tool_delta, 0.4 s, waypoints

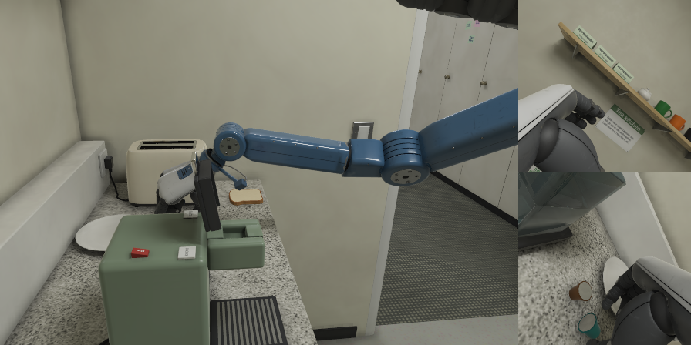R -208 484 893, -15 93 34, -92 0 -40, 34, tips 21 29 177, 22 105 178, 9 62 105, -14 57 94, -31 56 84. L 139 -60 283, -58 6 81, 79 27 54, 136, tips 21 15 175, 30 -148 177, 6 -149 178, -18 -150 173, -40 -147 146. Camera 538, 1 35 94, 100 -2 0

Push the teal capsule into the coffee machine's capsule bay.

R512501528500501501501t500500500i500500500m500500500r500500500l500500500 L500500500500500500500
